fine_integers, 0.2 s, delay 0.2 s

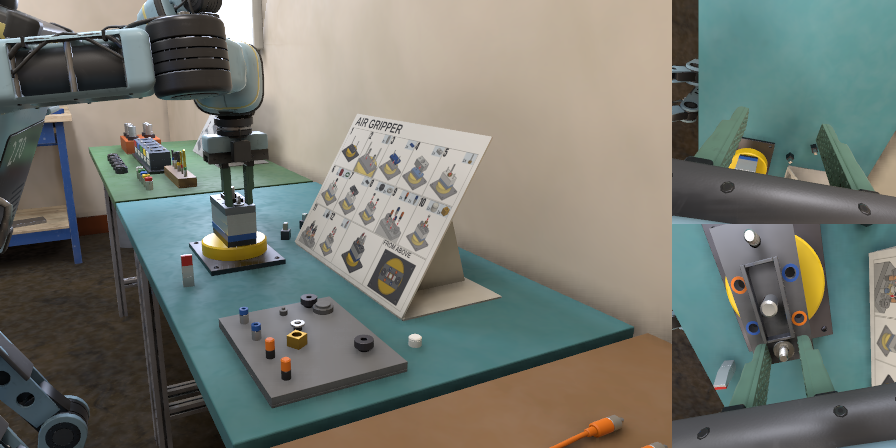R 461 -14 126, 1 0 -100, 98 18 1, 28. L 441 362 304, 0 0 -100, 99 17 0, 68. Base. Camera 359 -1083 381, 25 93 -28, 96 -27 -1
46148,-1385,12612,20141,24094,103,2772,44144,36202,30439,20179,24002,-10,6778,0,0,0

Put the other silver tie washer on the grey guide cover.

46141,-1388,13906,20139,24095,101,2772,44138,36188,30456,20196,23996,-34,6778,9,-15,2
